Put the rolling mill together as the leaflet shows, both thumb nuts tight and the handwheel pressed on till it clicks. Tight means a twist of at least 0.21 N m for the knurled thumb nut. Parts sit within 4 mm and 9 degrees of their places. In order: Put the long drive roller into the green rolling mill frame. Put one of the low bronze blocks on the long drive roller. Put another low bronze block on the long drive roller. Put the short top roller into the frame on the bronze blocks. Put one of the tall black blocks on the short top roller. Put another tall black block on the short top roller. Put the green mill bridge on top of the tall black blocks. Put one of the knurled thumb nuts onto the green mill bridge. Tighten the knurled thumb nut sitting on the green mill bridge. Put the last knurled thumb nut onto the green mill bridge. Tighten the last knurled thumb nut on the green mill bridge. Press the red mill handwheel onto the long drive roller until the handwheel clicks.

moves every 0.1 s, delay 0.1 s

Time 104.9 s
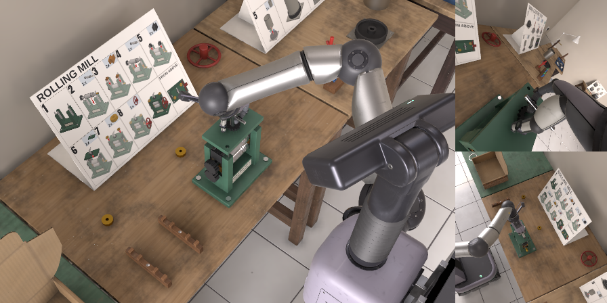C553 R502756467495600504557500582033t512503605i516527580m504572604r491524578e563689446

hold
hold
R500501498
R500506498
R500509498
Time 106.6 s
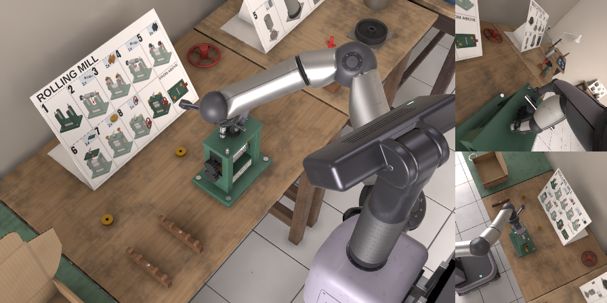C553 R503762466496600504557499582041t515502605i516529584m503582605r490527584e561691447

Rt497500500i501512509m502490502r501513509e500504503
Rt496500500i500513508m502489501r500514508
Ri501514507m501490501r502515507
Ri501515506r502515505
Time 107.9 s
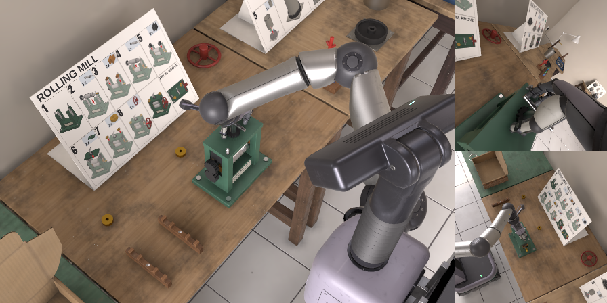C553 R503762467496600505557498582058t513502605i519566605m504579606r493566603e561692447

R499467499t500504500m500495500r499501500
R500459498500498501500t500504500m500497500
R498453498500490500500t500504500e515487494
R494454496501482500500t500501500m500499500e517488494
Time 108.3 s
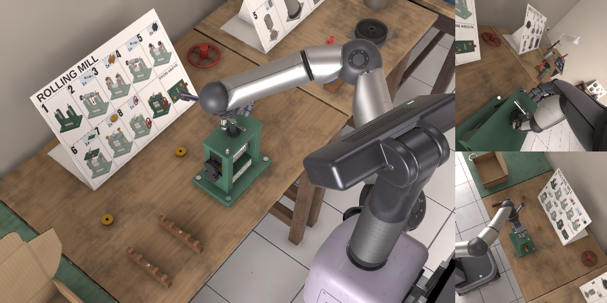C553 R503753466495600504556499583050t513507605i517568606m503570605r490569602e564688445

R482470490505473500500t500505500i500497500m500498500e508491494
R469491482510468501500t500502500i500501500m500499500e496494494
R457512476513465502500t500506499i500497499m500498499e484499496
R450524473514465504500t500499500i500502500m500501500e478503497
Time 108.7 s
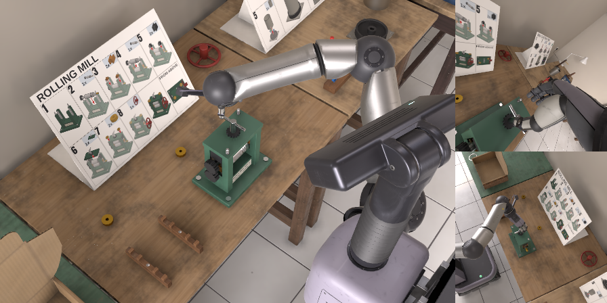C553 R495742463493599509525493597044t513511605i517567606m503568605r490569602e565684443

R447532473513465506500m500501500e474507498
R447535472512465508500i500502500e472511499
R446536472509465507500t500499500e471515501
R446537472505465506500
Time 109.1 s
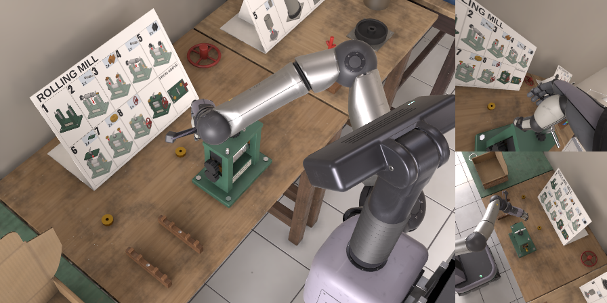C553 R479751455482597519489479597046t513510605i517568606m503569605r490569602e558686442

R445537473502465502500
R445537473500465499500
R444536474498465495500
R444536474497465491500
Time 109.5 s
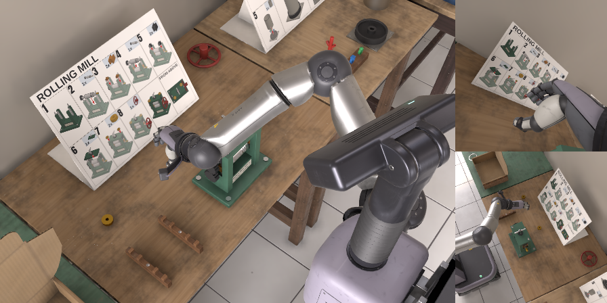C553 R459764444472595512450474583046t513510605i517568605m503569605r490569602e547693442

R443536475498465487500
R443536475499465485500e455536479
R446534475500466486500e456545478
R449533476502467487500e461557477
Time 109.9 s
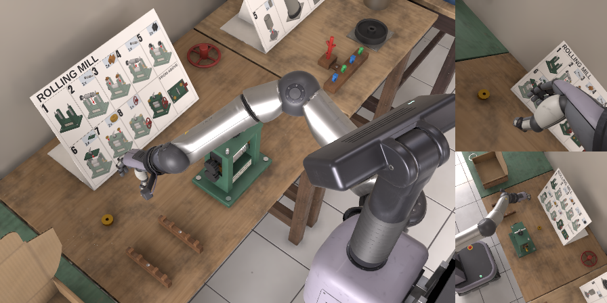C553 R440778435485599500417487554046t513510605i517568605m503569605r490569602e533703436

R460530481502472490500
R473527487502478493500
R486518493501487496500
R495509497
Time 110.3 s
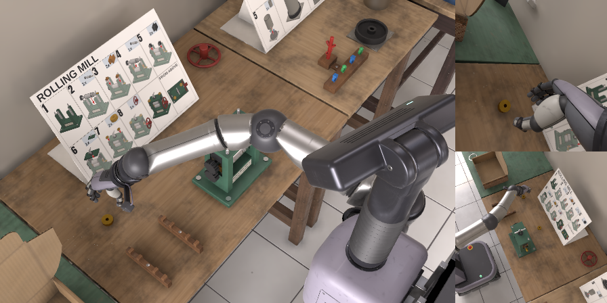C553 R426789427499600500402499521046t513510605i517568605m503569605r490569602e520722428

hold
hold
hold
hold
hold
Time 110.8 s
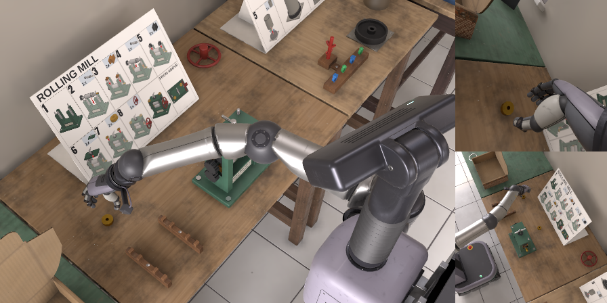C553 R424791427500600500401500516046t513510605i517568605m503569605r490569602e519726426

R500500500
hold
hold
hold
R500508495t500502500i500498500m500498500r500498500
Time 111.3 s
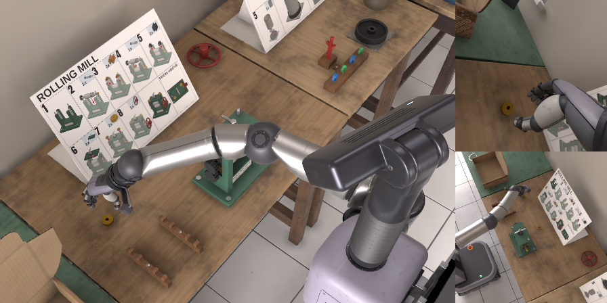C553 R424791427500600500401500516046t513510605i517568605m503569605r490569602e519726426

R500517492t500505500m500499500
R500525491t500502500m500498500
R500526493t500506499i500496500m500498500
R500525496500499501500t500499500i501500500m500499500
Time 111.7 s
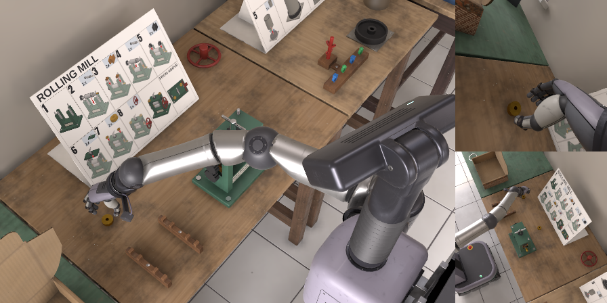C553 R424799424500600500401500516040t513514605i517566605m503567605r490567602e518731423

R500521498i500501500
R500513499
hold
hold
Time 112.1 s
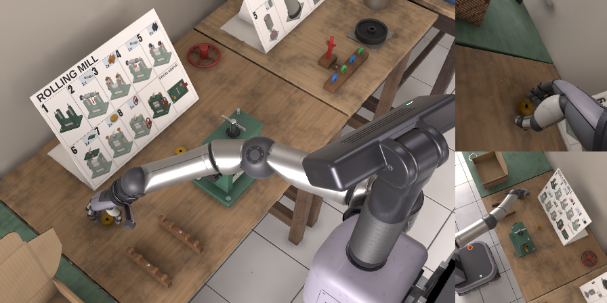C553 R424805424500600500401500516041t513512605i517566605m503566605r490567602e517734422

R501499499
hold
hold
Rt500504500i500496500m500496500r500496500
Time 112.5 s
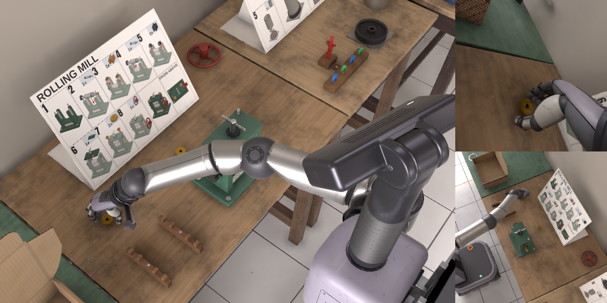C553 R424805424500600500401500516041t513512605i517567605m503566605r490567602e517735422

Rt500511500i500489500m500489500r500488500
Rt500505500i500497500m500499500r500494500
Ri500498500m500498500
Rt500501500i500498500m500499500r500497500
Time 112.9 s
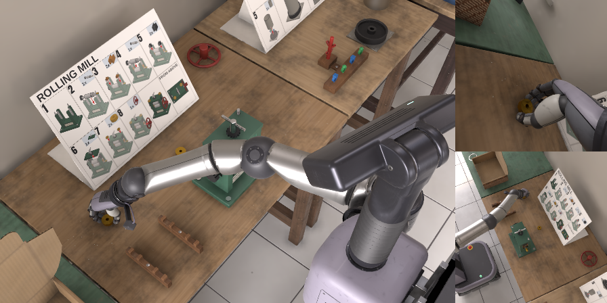C553 R424805424500600500401500516030t513519605i517561605m503562605r490560602e517734422

Rt500508498i500494499m500495499
Rt501514497i500491498m500495499
Rt501514496i500491498m500496499r500496500
R500497499m500496499
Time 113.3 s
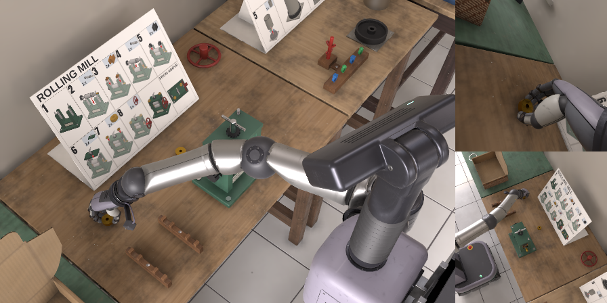C553 R424805424500600500401500516024t513522604i518558605m503558605r490556602e517734422

R500487499t501513497i500490498m500495499r500497500
R500474499500498500500
R501456500500493500500t501513496m501494498
R502443501501486500500t501514496e512475518
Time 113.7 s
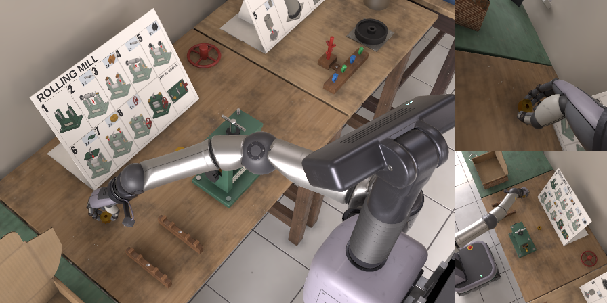C553 R424800424500600500401500514023t513522604i518557605m503558605r490553602e517732423

R509436509503481501500t502515496
R517439518506478502500i499490497
R528447531509477505500
R535457539512477507500
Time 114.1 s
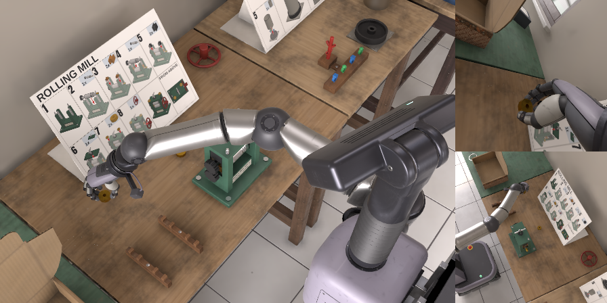C553 R427778429497600505400498491023t513522604i518557605m504558605r490552602e523722431

R541466546513478509500
R544472548513479510500e556497540
R547476548512479510500e558508537
R550478547510479509500
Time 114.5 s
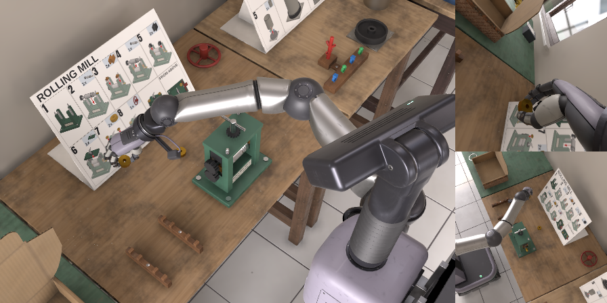C553 R442765448480596518409489461023t513522604i518557605m504557605r490552602e545717450

R553479545507479506500
R555479541503479503500
R558479536500479500500
R560478532498479497500
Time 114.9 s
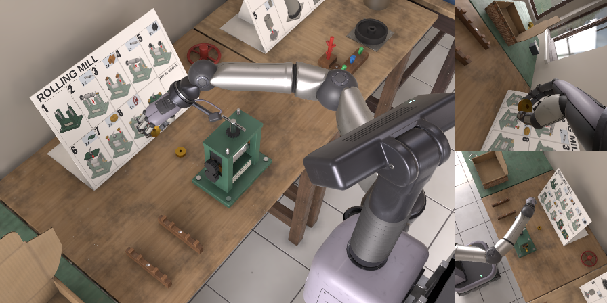C553 R458758462471594519421487441023t513522604i518557605m504557605r490552602e559720456

R562478526496479492500e523500504
R563478522495479488500e516497501
R564480518495479485500e509494500
R565484516495478483500
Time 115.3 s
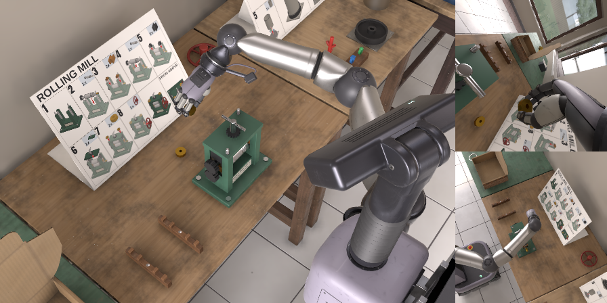C553 R480751472476597508437491423023t513522604i518557605m504557605r490552602e569720459

R564494514496476482500
R559505512497475482500
R542516509499479486500
R524521505500484491500
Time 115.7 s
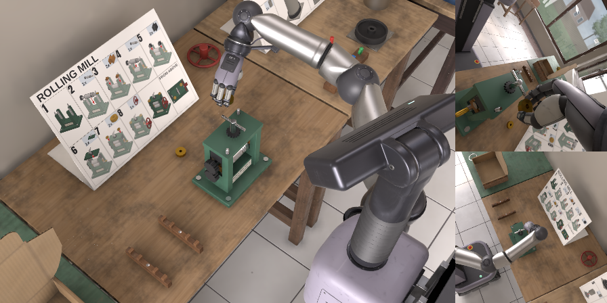C553 R502750478494600500461498408023t513522604i518557605m504557605r490552602e570718458

R510517501
R503509499500496498500
hold
hold
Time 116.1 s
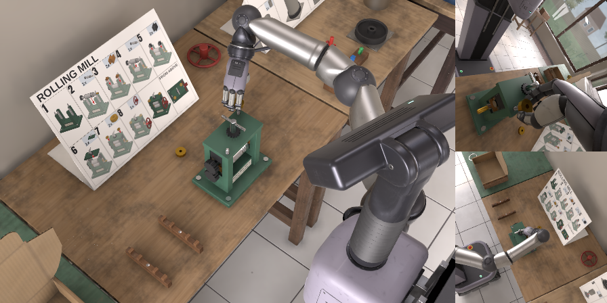C553 R507755479499600500471500404023t513522604i518557605m504557605r490552602e569719458

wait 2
R501501497500500499500
R501503497
R501506497
R501506498
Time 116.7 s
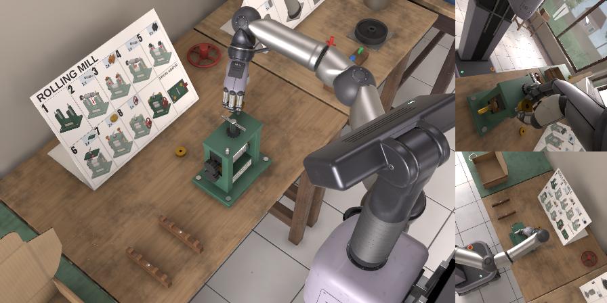C553 R507756478500600500471500404023t513522604i518557605m504557605r490552602e569720459

R500506498
R500506498
R500507498
R500508499
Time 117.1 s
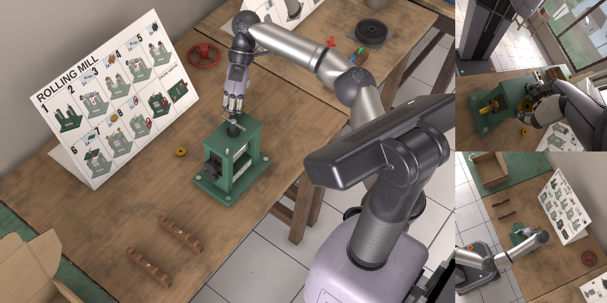C553 R507759478500600500471500404023t513522604i518557605m504557605r490552602e570721459

hold
R500502499
Rt503516496
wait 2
R500500499500507500500
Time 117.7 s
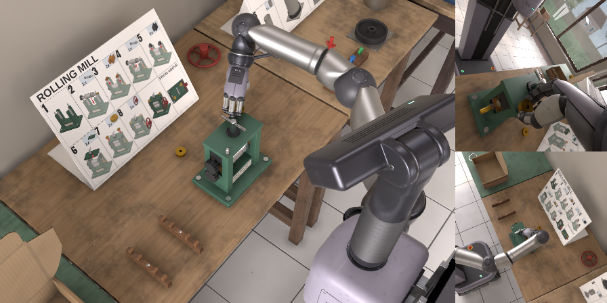C553 R507760478500600500472500404023t513521604i518557605m504557605r490552602e569721459

R500500499500516500500
R500500499500528500500e529505502
R500500498500539500500
R500500498500551500500
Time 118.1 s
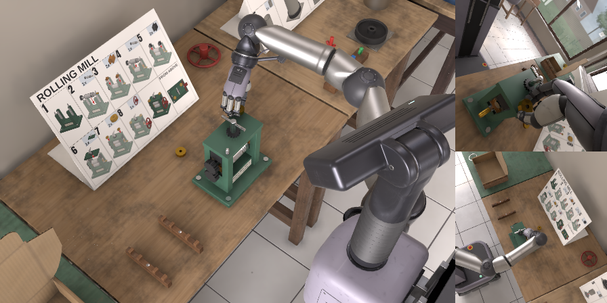C553 R507760478500600500445500416023t514522604i518557605m504557605r490552602e578722459

R500500499500560500500
R499500499500566500500
R499501499500567501500
R499500499500565502500e536502490
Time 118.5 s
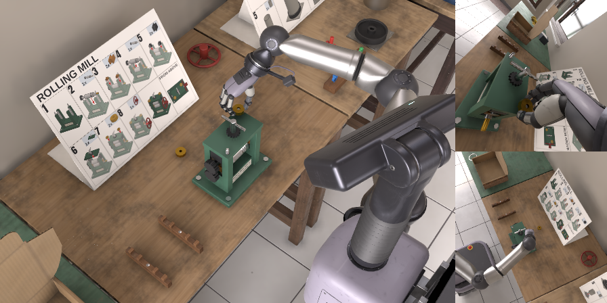C553 R507760478502600500405502468023t514522604i518557605m504557605r490552602e592721458

R499500499500563502500
R498500499499563501500
R498500499500563501500
R498501500500564501500
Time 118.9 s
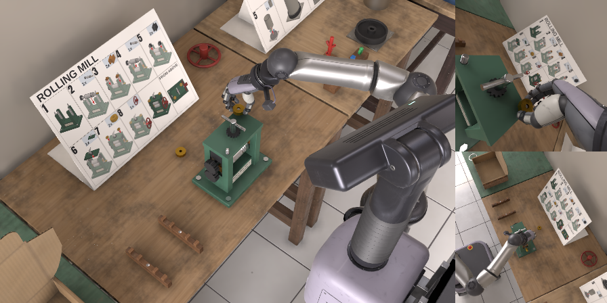C553 R507760478501600499410501544023t514522604i518557605m504557605r490552602e601721456

R498500500501566501500e469492508
R499500501501567500500
R499500501501568500500
R499500502501568500500
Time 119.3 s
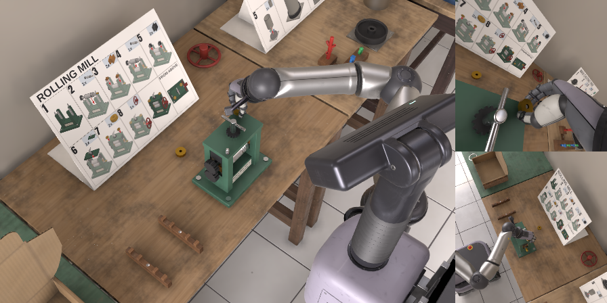C553 R506760478499600499479501598023t514521605i518557605m504557605r490552602e588717458

R499500501501568499500
R500501501500568499500e443478494
R500501500500567499500t502517495i499492498m500497499e444472488
R501500501501568499500e446469482
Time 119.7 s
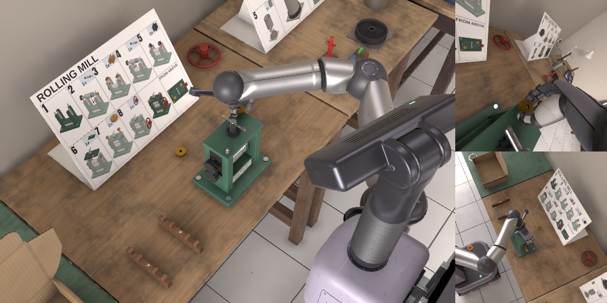C553 R506760479499600499549501587023t513521605i518556605m504557604r490552602e573713458

R501500500501568499500e448473479
R502500500501568499500e451481478
R502500500500567499500e455490479
R502500500500563499500e462499482
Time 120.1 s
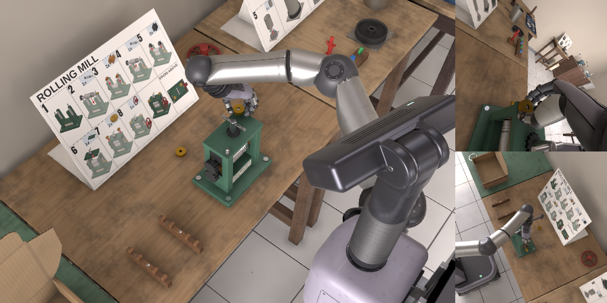C553 R507761479500600500597500523023t513521604i517556605m504557604r490552602e555703451

R501499500500555500500e469503486
R501499499501539500500
Re490502495
R501499499500507500500
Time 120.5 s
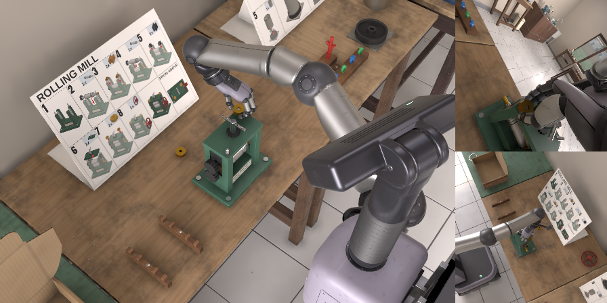C553 R507760479500600501593500463023t512521604i517556605m504557605r490552602e544703445

hold
hold
R501500499500499500500t504515496i500493498
R501500499500496500500t502507499i500497500m500498500e498495497
